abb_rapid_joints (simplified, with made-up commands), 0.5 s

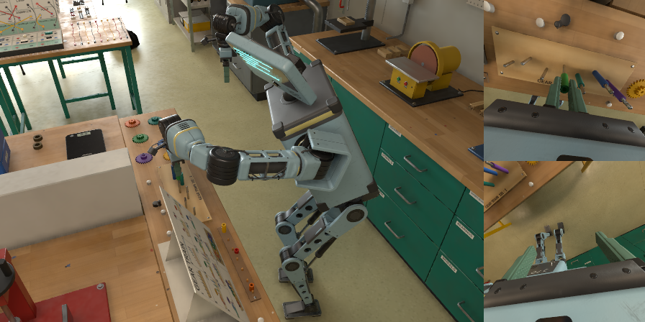R joints 12 135 54 110 -39 97 -129, 355 -246 362, 0 0 -100, 0 -100 0, 110. L joints 132 22 -100 83 -76 87 -102, 559 100 125, 0 -1 -100, 31 -95 0, 15. Torso joints 397. Base. Camera 357 1337 1131, -3 -79 -62, -100 5 -1
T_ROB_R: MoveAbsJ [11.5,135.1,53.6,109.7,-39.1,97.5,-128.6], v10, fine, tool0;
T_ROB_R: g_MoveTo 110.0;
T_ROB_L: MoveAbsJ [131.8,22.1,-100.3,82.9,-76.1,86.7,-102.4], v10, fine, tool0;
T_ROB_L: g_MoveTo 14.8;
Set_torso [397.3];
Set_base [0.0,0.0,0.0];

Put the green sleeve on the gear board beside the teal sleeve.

T_ROB_R: MoveAbsJ [11.3,135.0,53.5,110.0,-39.2,97.3,-128.5], v10, fine, tool0;
T_ROB_L: MoveAbsJ [127.3,22.1,-103.9,84.1,-79.6,80.8,-101.6], v150, fine, tool0;
T_ROB_L: g_MoveTo 6.8;
Set_torso [398.8];
Set_base [-0.1,0.1,0.0];
